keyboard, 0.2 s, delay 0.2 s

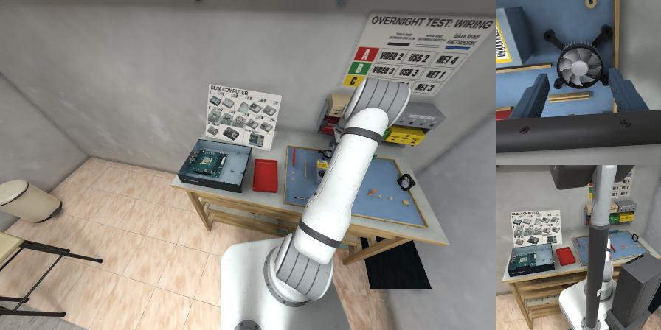R 440 609 618, 0 100 -1, 23 1 97, 68. Base. Camera 1536, 0 76 64, 100 0 0

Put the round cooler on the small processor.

> f4 w1
